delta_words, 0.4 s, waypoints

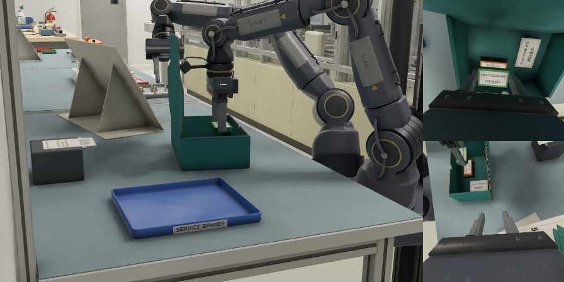R -129 224 1605, 9 83 -56, -99 0 -16, 40. L 20 303 1358, 0 100 0, -16 0 99, 68. Base. Camera 397, 0 25 97, 100 0 0

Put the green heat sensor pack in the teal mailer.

R left 1 L right 1 down 48 tipaway 0 open 11 B500500500
